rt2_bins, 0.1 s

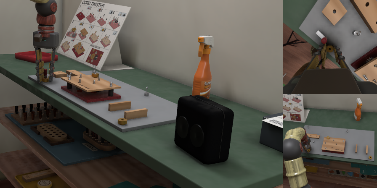R 480 274 35, 0 0 -100, 83 -55 0, 27. Base. Camera 68 -1362 435, 44 86 -26, 89 -44 7

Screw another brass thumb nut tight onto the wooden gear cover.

0 128 128 135 128 128 128 220 128 128 128
